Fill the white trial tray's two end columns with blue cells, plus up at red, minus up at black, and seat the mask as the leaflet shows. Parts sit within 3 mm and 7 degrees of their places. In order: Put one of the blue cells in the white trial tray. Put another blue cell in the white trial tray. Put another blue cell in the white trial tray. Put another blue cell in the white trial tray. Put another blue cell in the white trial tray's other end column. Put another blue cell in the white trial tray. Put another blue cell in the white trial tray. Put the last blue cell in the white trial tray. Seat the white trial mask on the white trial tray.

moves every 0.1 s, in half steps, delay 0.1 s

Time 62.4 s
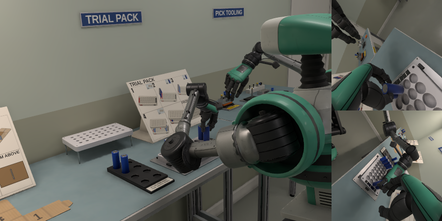C516 R569588578476594524429500430031t515524624i524570625m506570626r490541566l479539559e666577563 L537617566479596521429499430018t514470624i524436626m506437625r490457556l478459551e508598466

hold
hold
L500500500
hold
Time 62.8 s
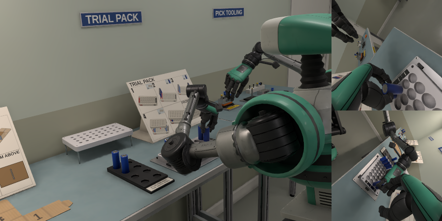C516 R569588578476594524429500430031t515524624i524570625m506570626r490541566l479539559e666577563 L537618566479596521429500430018t514470624i524436626m506437625r490457556l478459551e508599466

hold
L501500498500498500500t501486496i499509497m500506498
L501500498500496500500t500495499i500503499m500502499
L500498500500494500500t500501500i500499500m500499500
L500498500500494500500t500501500i499498500m500499500
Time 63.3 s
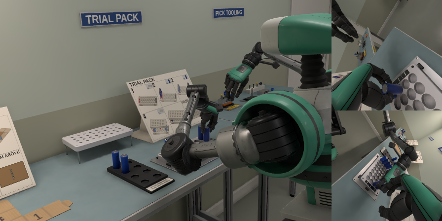C516 R569588578476594524429500430031t515524624i524570625m506570626r490541566l479539559e666577563 L537618566479596520430500429019t513471624i524435626m506437625r490457556l478459551e508599466

L500498500500494500500t500501500i499498500m500498500e496494498
L501496498500494500500t500502500i500498500m500498500
L501476498t501505500i500495500m500494500r500501501l500501501
L497454496i500496500r500501502l501502503
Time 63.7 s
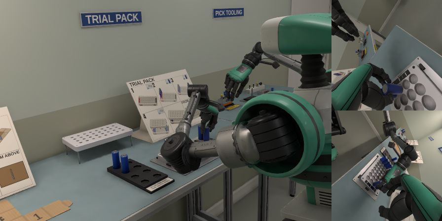C516 R569588578476594524429500430031t515524624i524570625m506570626r490541566l479539559e666577563 L537618566478596519433500426025t513473624i524433626m506434625r490457556l478459551e508598466

L477434483500498500500t501503500i500498500r500502506l501502505
L452434466500494500500r500501504
L427454446502492501500
L411484433501490503500r500502503l500500502
